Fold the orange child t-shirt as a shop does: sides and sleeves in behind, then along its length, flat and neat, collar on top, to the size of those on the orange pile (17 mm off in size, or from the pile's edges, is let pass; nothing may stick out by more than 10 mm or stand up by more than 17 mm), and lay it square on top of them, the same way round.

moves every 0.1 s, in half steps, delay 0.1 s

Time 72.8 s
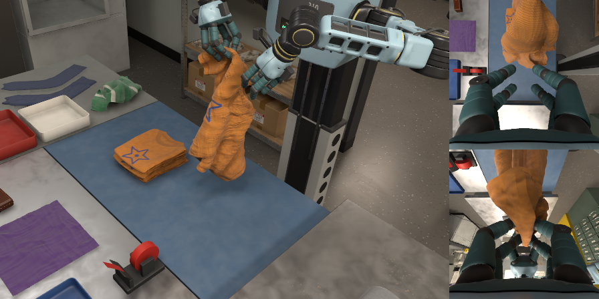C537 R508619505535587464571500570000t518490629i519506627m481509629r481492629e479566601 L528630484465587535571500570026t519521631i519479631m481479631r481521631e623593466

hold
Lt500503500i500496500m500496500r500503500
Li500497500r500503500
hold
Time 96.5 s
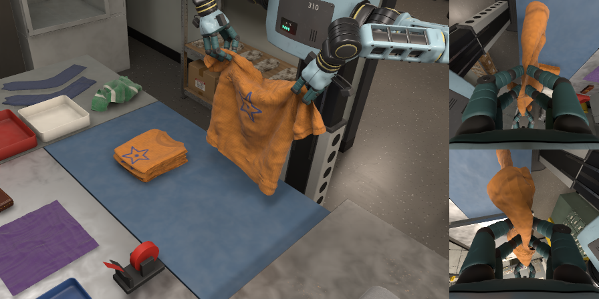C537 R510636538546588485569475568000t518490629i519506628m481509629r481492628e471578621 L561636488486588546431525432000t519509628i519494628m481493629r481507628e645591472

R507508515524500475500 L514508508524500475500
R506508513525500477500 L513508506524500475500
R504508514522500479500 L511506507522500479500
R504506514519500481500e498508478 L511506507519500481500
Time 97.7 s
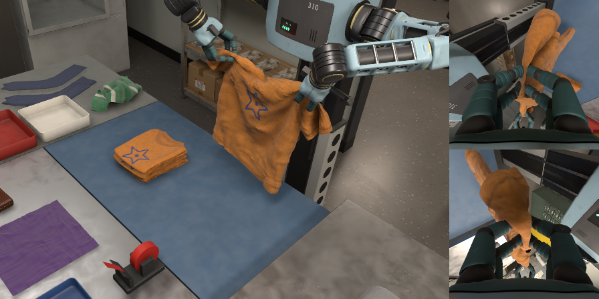C537 R512638543567574506558443558000t518490629i519506628m481509629r481493628e469582614 L565638489506574567442557442000t519508628i519494628m481493629r481507628e636589469

hold
hold
hold
hold
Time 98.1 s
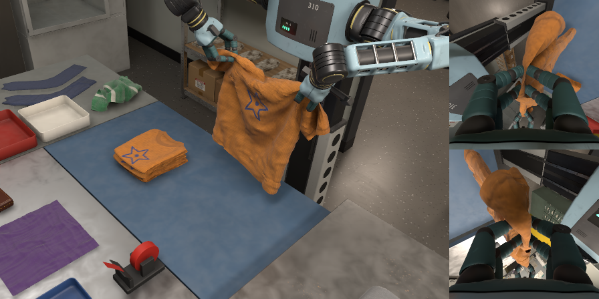C537 R512638543566574506558443558000t518490629i519506628m481509629r481493628e469582614 L565638489506574567442557442000t519508628i519494628m481493629r481507628e636589469

hold
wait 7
R505500508 L507498507
R510502512 L511498514
R520504520 L518498522
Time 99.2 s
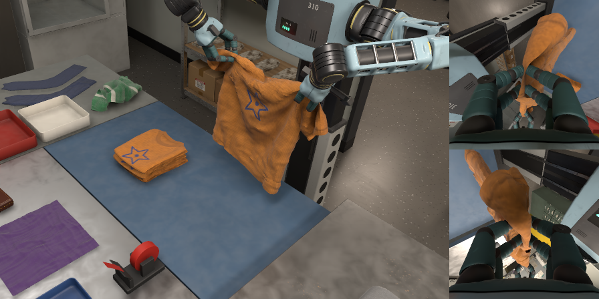C537 R512638543566574506558443558000t518490629i519506628m481509629r481493628e469582614 L565638490506574567442557442000t519508628i519494628m481493629r481507628e636589469

R526506526 L525496529
R533510533 L531496535
R538512537 L536496539
R540516541 L538498542
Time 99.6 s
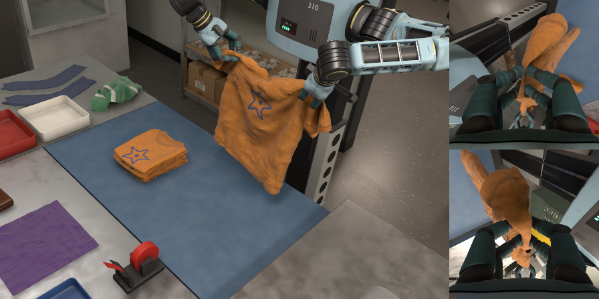C537 R516639546566575506558443558000t518490629i519506628m481509629r481493628e469582617 L569637493506574566442557442000t519508628i519494628m481493629r481507628e641591470

R540516541 L538498542
R540518541 L540498541
R540518541 L540498541
R540518541 L538498542
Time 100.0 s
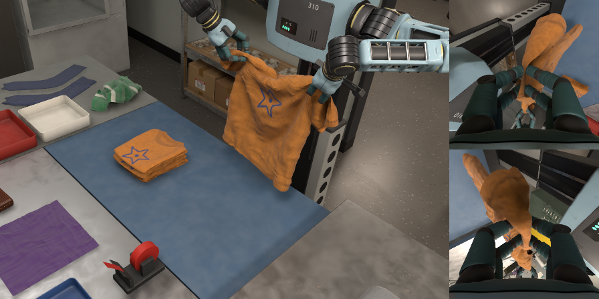C537 R523642553566575506559443558000t518490629i519506628m481509629r481493628e469583622 L575637500506575566441556442000t519508628i519494628m481493629r481507628e648595473

R539518539 L537500540
R539520539e502500518 L537504540
R538522537 L536508539
R536522534 L535512537
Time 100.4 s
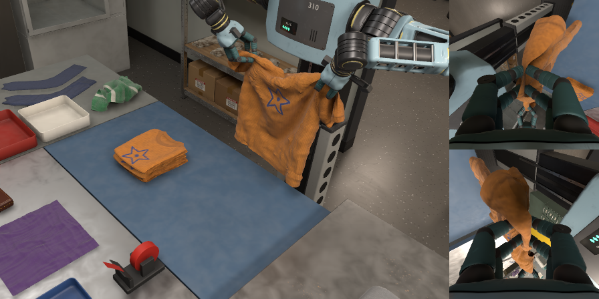C537 R529645559566575506558443558000t518490629i519506628m481509629r481493628e469584626 L581637506506575566442557442000t519508628i519494628m481493629r481507628e654599476

R531520530 L530514533
R523516525 L524514527
R517512520 L517512520
R511508514
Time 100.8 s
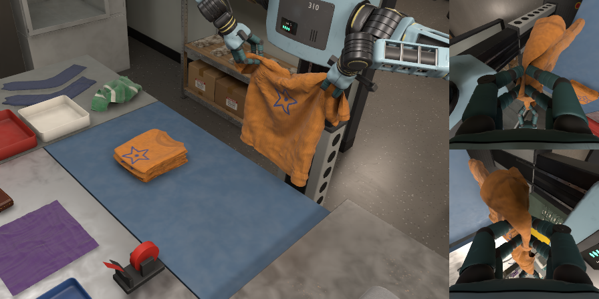C537 R535649564566575506558443558000t518490629i519506628m481509629r481493628e469585627 L587640512506574566441557442000t519508628i519494628m481493629r481507628e659604479

L504502507
hold
hold
hold
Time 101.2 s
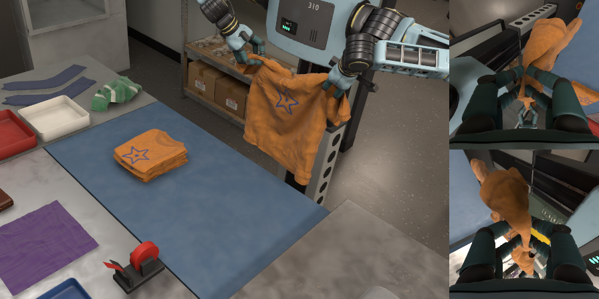C537 R536650565566574506558443558000t518490629i519506628m481509629r481493628e469585628 L588641513506574567442557442000t519508628i519494628m481493629r481507628e660605480

hold
hold
hold
hold
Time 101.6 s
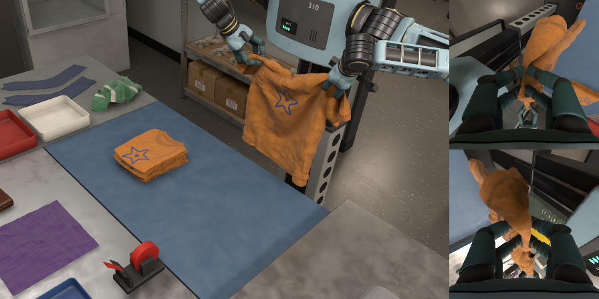C537 R536650565566574506558443558000t518490629i519506628m481509629r481493628e469585628 L588641513506574567442557442000t519508628i519494628m481493629r481507628e660605480

hold
hold
hold
hold
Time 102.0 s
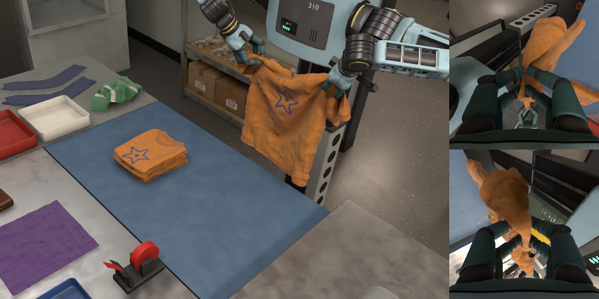C537 R536650565566574506558443558000t518490629i519506628m481509629r481493628e469585628 L588641513506574567442557442000t519508628i519494628m481493629r481507628e660605480

hold
hold
hold
hold
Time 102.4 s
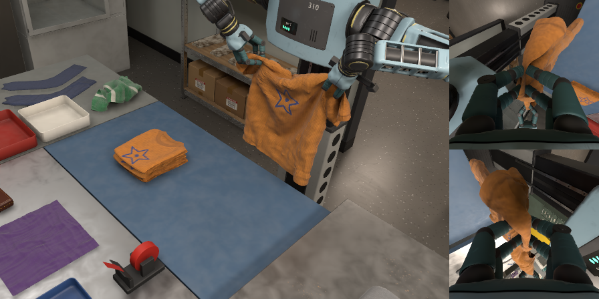C537 R536650565566574506558443558000t518490629i519506628m481509629r481493628e469585628 L588641513506574567442557442000t519508628i519494628m481493629r481507628e660605480

hold
hold
hold
hold
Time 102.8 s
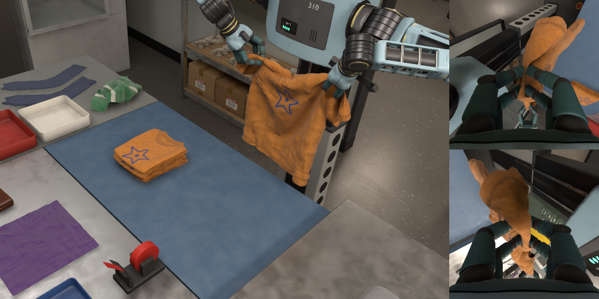C537 R536650565566574506558443558000t518490629i519506628m481509629r481493628e469585628 L588641513506574567442557442000t519508628i519494628m481493629r481507628e660605480

hold
hold
R503500505502500496500 L508500509503500498500
R508500509506500494500 L515500516506500494500
R514502515508500490500 L526502526511500491500
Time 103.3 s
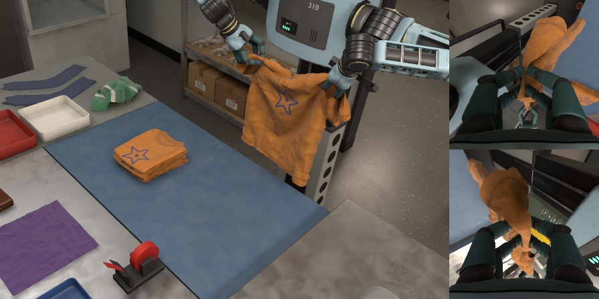C537 R536650565567574507558443558000t518490629i519506628m481509629r481493628e469585628 L588641513506574567442557442000t519508628i519494628m481493629r481507628e660606480

R517504520513500487500e494520494 L533504533513500487500
R518510521515500483500e492530491 L536508539515500483500
R517514520517500482500e490534488 L535514537517500482500
R514520515516500485500 L527520528516502485500
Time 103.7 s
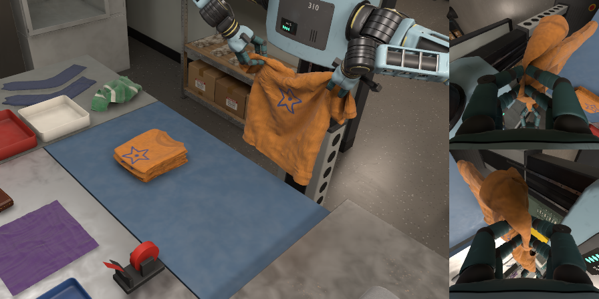C537 R538650568572569511554435554000t518490629i519506628m481509629r481493628e468588627 L593641518511569572446565446000t519508628i519494628m481493628r481507628e663608482

R508526509512500490500 L515526516511502488500
R503538505507500493500 L507536507
R502548503e494530483 L502548503502500496500
R502560503e491540486 L501558502
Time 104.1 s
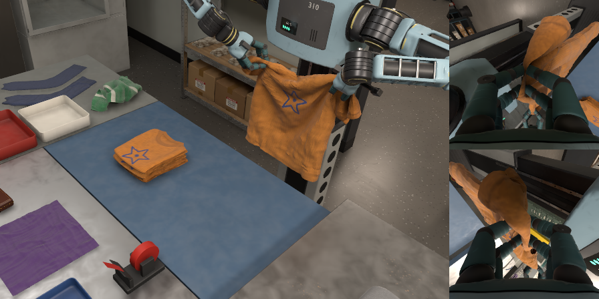C537 R540654569576562516549427548000t518490629i519506628m481509629r481493628e466592624 L596645521517562577451573452000t519508628i519494628m481493628r481507628e663609482

R500566504e494542483 L502566503
R500570504e494538480 L501568502
R499568503e495538482 L501566502
R501558502498500504500e496540490 L501558502497500502500
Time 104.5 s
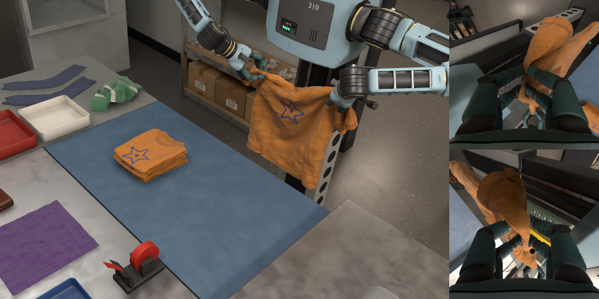C537 R540665570577561517548426548000t518490629i519506628m481509629r481493628e465599622 L596656521517561577451573452000t519508628i519494628m481493629r481507628e662609481

R500548500496500505500 L500550500496500505500
R495536496493500507500 L493540493493500507500
R490528492492500510500 L484532486489500509500
R482522483489500512500 L473526477488500510500
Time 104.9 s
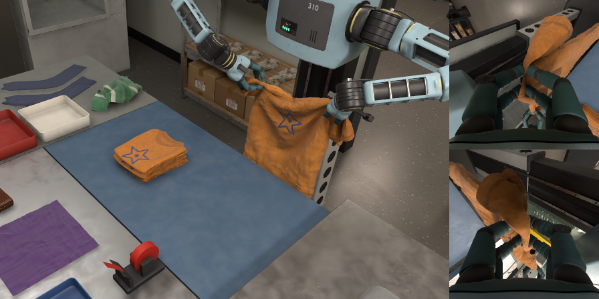C537 R540674569576563516549428549000t518490629i519506628m481509629r481493628e465605620 L596665521516563576450572451000t519508628i519494628m481493628r481507628e660609480

R476520477489500512500 L465524468489500512500
R471518473489500512500 L458522460489500512500
R467518471489500512500 L455522455487500513500
R467518471489502512500 L456522457487500513500
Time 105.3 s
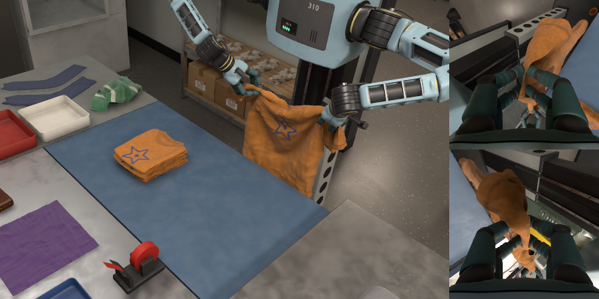C537 R536678566572569512553435554000t518490629i519506628m481509629r481493628e465605619 L590670516512568572446566447000t519508628i519494628m481493628r481507628e656607476

R469520470487502513500 L457522459487498513500
R471522473489500512500 L460524464489498512500
R472524475489500509500 L463526464489498509500
R474524474491500508500 L466528465491500508500
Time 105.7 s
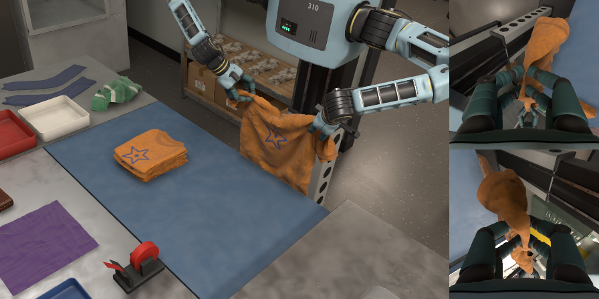C537 R531681560567574507558442557000t518490629i519506628m481509629r481493628e465604617 L583674508507573568442558443000t519508628i519494628m481493628r481507628e650605473

R474524474493500507500 L465530468493500507500
R471526473493500507500 L466530469493500507500
R472528475493500507500 L466530469491500508500
R472528475493500507500 L468532468491500508500
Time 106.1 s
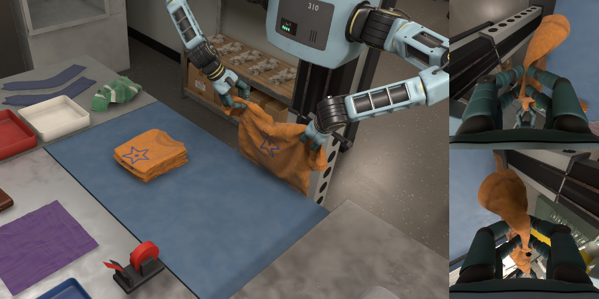C537 R526686555564577504560447560000t518490629i519506628m481509629r481493628e465606615 L577679502504576564439553441000t519508628i519494628m481493628r481507628e643604470

R474528474494500509500 L469532470491500508500
R471530473494502509500 L469534470493498507500
R474530474493500507500 L469534470493498507500
R473528477493500507500 L472532471493500507500
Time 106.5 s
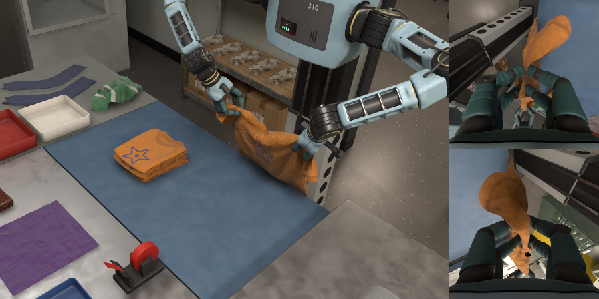C537 R521691551561579501562452562000t518490629i519506628m481509629r481493628e465608612 L571685497501579561437548439000t519508628i519494628m481493629r481507628e638604468

R477526479493500507500 L475528476493500507500
R482522483494500506500 L481522481494500506500
R488516489e502506489 L487516487496500505500e501534502
R491508494e501496490
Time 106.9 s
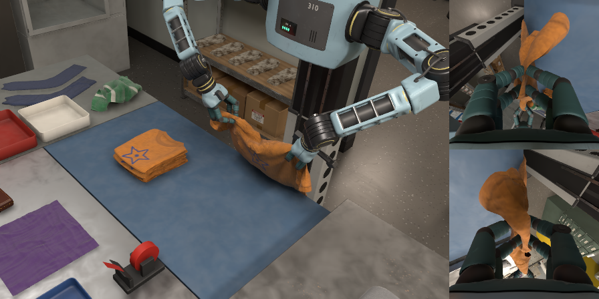C537 R517696546558581498564456564000t518490629i519506628m481509629r481493628e465610609 L566690492498581558436544437000t519508628i519495628m481493629r481507628e633605466

Re500494493 L499504498
R500500500498502501500 L500500500498498501500
hold
R501498502498500501500
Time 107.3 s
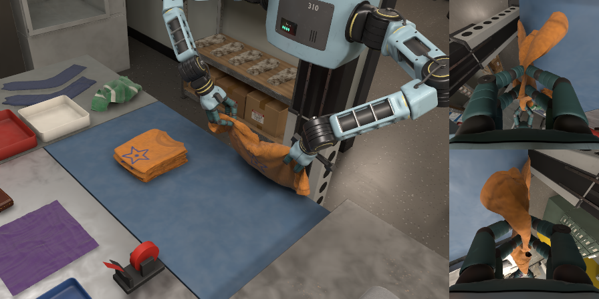C537 R516697545557582497564457564000t518490629i519506628m481509629r481493628e465609608 L565691491497582558435542437000t519508628i519495628m481493629r481507628e634610467

hold
hold
hold
hold
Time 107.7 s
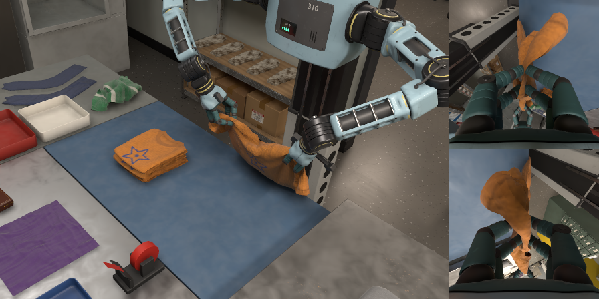C537 R516697545557582497564458564000t518490629i519506628m481509629r481493628e465609608 L565691491497582557435542436000t519508628i519495628m481493629r481507628e634610467

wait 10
Re500508504 Le502504499
hold
Re498514508 Le506516501
R501496502e498514508 Le508518502
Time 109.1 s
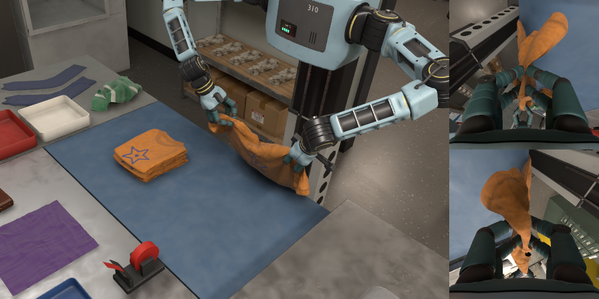C537 R516697545557582497564458564000t518490629i519506628m481509629r481493628e465610608 L565691491497582557435542436000t519508628i519495628m481493629r481507628e635610467

Re499518510 Le508524502
Re499518510 L501496502e508524502
Re499520510 Le509528504
Re500522512 Le509530504
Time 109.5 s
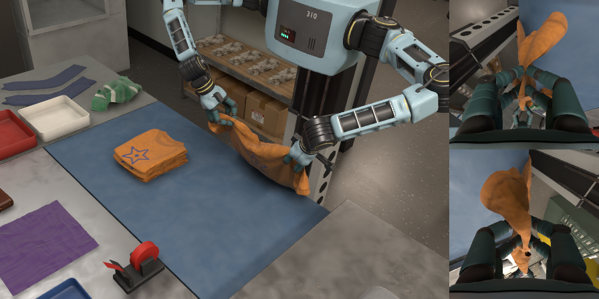C537 R516697545557582497564458564000t518490629i519506628m481509629r481493628e465612610 L565691490497582557435542436000t519508628i519495628m481493629r481507628e636614467

Re500526512 Le510536501
Re500528514 Le509538504
Re500530514 Le509540504
Re500526512 Le508536505
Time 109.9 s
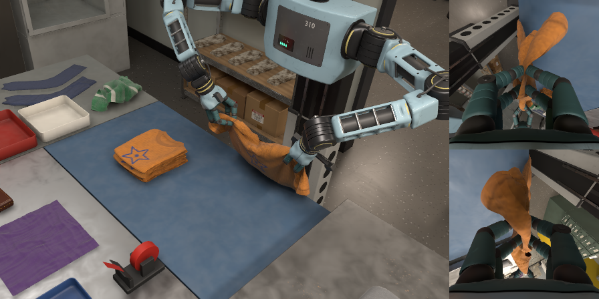C537 R516696545557582496564458564000t518490629i519506628m481509629r481493628e465616612 L565691491497582557435542436000t519508628i519495628m481493629r481507628e639619468

Re500528512 Le508536505
Re501528513 Le507536503
Re501534513 Le507540503
Re503532512 Le507540503
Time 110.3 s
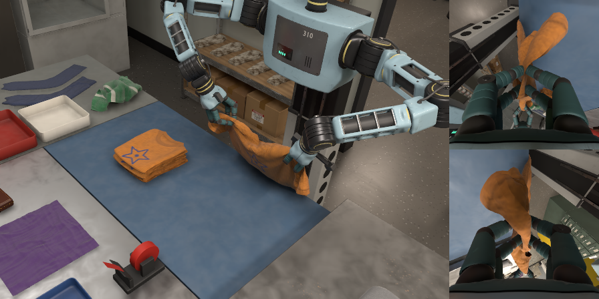C537 R516696545557582496564458564000t518490629i519506628m481509629r481493628e465621615 L565691491497582557435542436000t519508628i519495628m481493629r481507628e640625469

Re503534512 Le504544502
Re503536512 Le504546502
Re503538512 Le504546502
Re502538511 Le501544502
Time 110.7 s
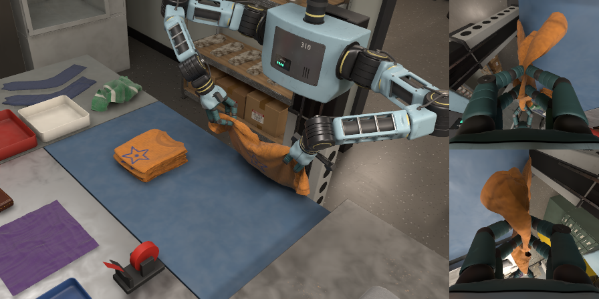C537 R516696545557582496564458564000t518490629i519506628m481509629r481493628e465626617 L565691490497582557435542436000t519508628i519495628m481493629r481507628e642632469

Re504534510 Le501540502
Re504536510 Le500540500
Re505536508 Le498542501
Re505538508 Le498544501
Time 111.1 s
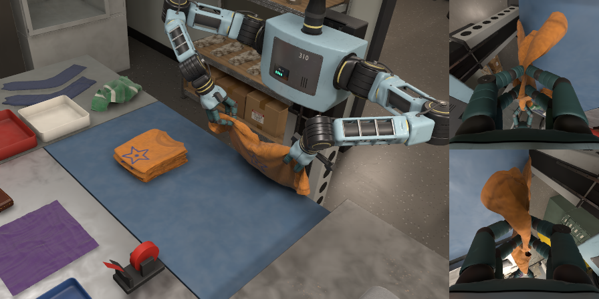C537 R516696545557582496564458564000t518490629i519506628m481509629r481493628e466632619 L565691491497582557435542436000t519508628i519495628m481493629r481507628e643640470

Re504540507 Le497544499
Re504538507 Le496542500
Re505538504 Le496542500
Re505536504 Le494538499
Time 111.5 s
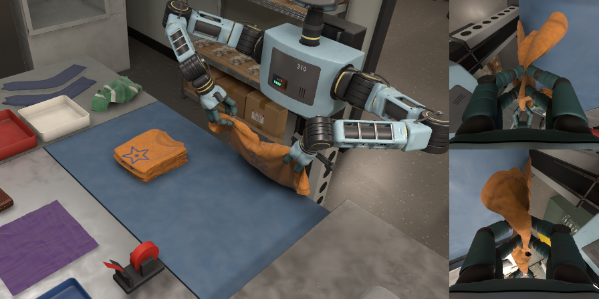C537 R516696545557582497564458564000t518490629i519506628m481509629r481493628e467638621 L565691490497582557435542436000t519508628i519495628m481493629r481507628e643647470

R501500502e504532502 Le494534499
Re504528502 Le494528499
R499502503e503524501 Le494524499
Re503520501 L502502503e494520499
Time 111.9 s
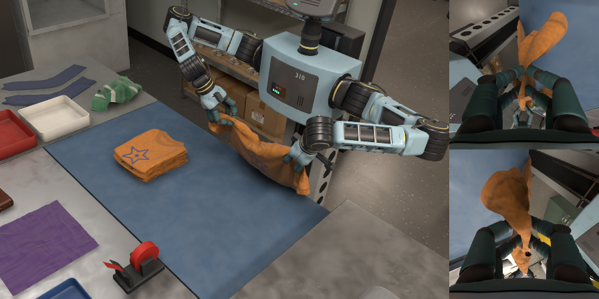C537 R516696545557582497564458564000t518490629i519506628m481509629r481493628e468644622 L565691491497582557435542436000t519508628i519495628m481493629r481507628e643653470

Re502516499 Le494518499
Re502514499 Le494514499
hold
hold
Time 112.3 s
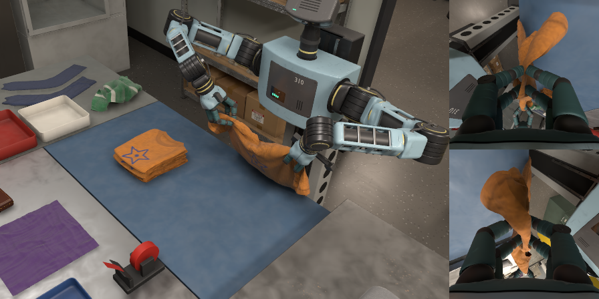C537 R516697545557582497564458564000t518490629i519506628m481509629r481493628e468647622 L565691491497582557435542436000t519508628i519495628m481493629r481507628e642656470

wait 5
R499504498 L496502498
R494508494 L494508494498500501500
R488512489498500501500 L487514487
R483518485498500504500 L482520483497500502500
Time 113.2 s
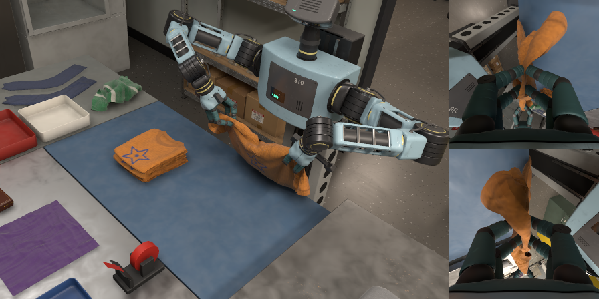C537 R515697545557582497564458564000t518490629i519506628m481509629r481493628e468647621 L565692490497582557435542436000t519508628i519495628m481493629r481507628e642656470

R478522481 L476526477
R474526478498500504500 L474530474497500502500
R473528477497500502500 L470532472498500504500
R472528475495500503500 L470532472496500505500
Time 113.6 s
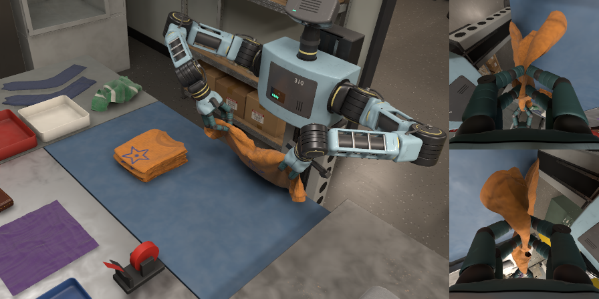C537 R512701542556583496565459564000t518490629i519506628m481509629r481493628e467648619 L561696486496583556435541436000t519508628i519495628m481493629r481507628e638657469

R472528475 L470532472
R472528475496502505500 L472532471495500503500
R472528475 L472532471495500503500
R474528474496500505500 L472532471
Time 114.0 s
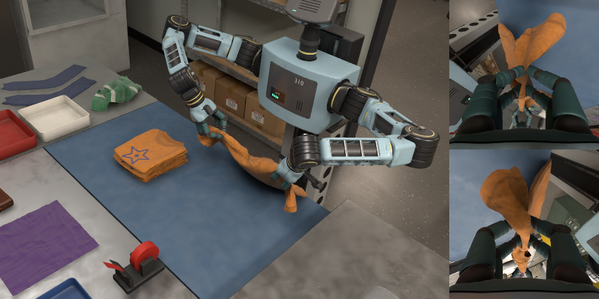C537 R507705537555583494565461565000t518490629i519506628m481509629r481492628e467650616 L556701481495583555434539435000t519508628i519495628m481493629r481507628e634657467

R472528475496500505500 L470532472496498505500
R474530474496500505500 L470532472
R472530475 L470534472496500505500
R472530475495500503500 L470534472495500503500
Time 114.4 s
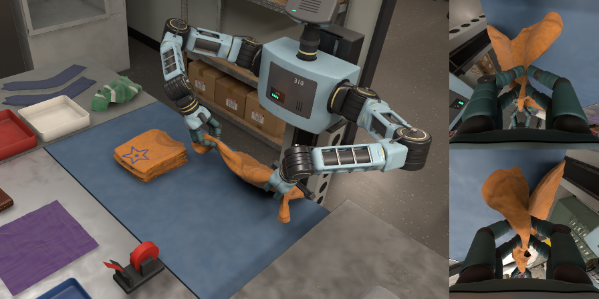C537 R502710532553585493566464566000t518490629i519506628m481509629r481492628e467652612 L551707476493584554434536435000t519508628i519495628m481493629r481507628e629658466

R472528475496500505500 L470534472493500504500
R475528476495500508500 L471532473492500503500
R475528476496500509500 L471532473490500504500
R475530476498498511500 L471532473489502502500
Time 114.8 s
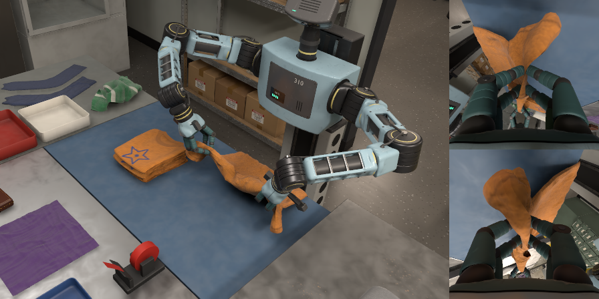C537 R498715528551586492567467566000t518490629i519506628m481509629r481492628e467654608 L546713471492585551433533434000t519508628i519495628m481493629r481507628e624660465

R474530474498498511500 L471534473489502502500
R475530476498498511500 L470534472489502502500
R475530476496500509500 L470534472489500505500
R475530476496500509500 L471532473489500505500
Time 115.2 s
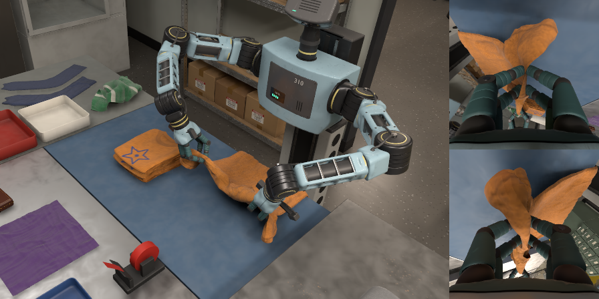C537 R493721523546588491568471568000t518490629i519506628m481509629r481492628e467656603 L541718466492588547432529433000t519508628i519495628m481493629r481507628e617661465

R475530476496500509500 L473532472489500505500
R474530474498498511500 L471534473489502502500
R474530474498498511500 L471534473489502502500
R475530476498498511500 L471534473489502502500e456504505
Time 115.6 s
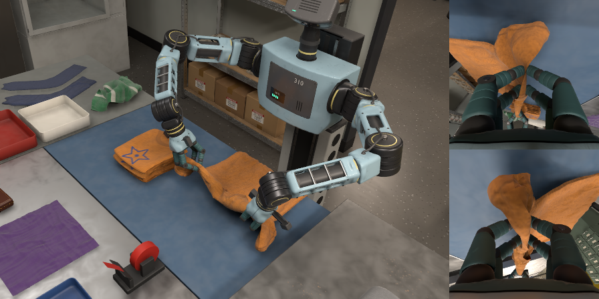C537 R489726519542590490569476568000t518490629i519506628m481509629r481492628e468658599 L536724461490590542431524432000t519508628i519495628m481493629r481507628e612663465

R475528476498498511500e512508466 L471534473488500500500e457506503
R475528476500500512500 L472532475488500500500r500468476
R476526477502500511500 L473530477489500498500
R479524478502500511500 L477528479489502498500
